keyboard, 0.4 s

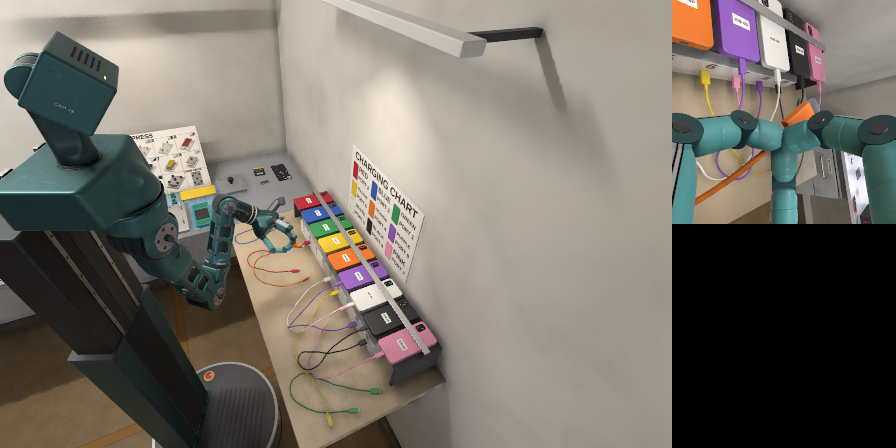R -108 757 741, 81 45 -37, -15 -45 -88, 0, tips 0 -9 136, 5 3 134, -8 5 136. Base. Camera 1016, 2 67 75, 100 -3 0

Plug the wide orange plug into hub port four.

> d15 f51 w5 i6 q5 j14 z3
